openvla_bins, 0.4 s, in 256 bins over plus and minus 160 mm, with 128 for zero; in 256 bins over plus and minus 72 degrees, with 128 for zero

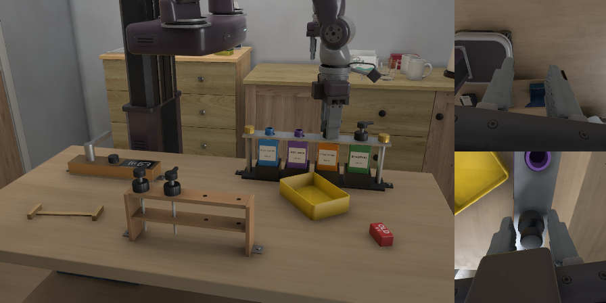R 242 -51 964, 1 93 37, -4 -37 93, 40. L 345 -356 1530, 2 93 38, 89 15 -42, 39. Base. Camera 453, -2 -93 -38

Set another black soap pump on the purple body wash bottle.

127 88 112 128 127 128 109 128 128 128 128 128 128 104 128 128 128
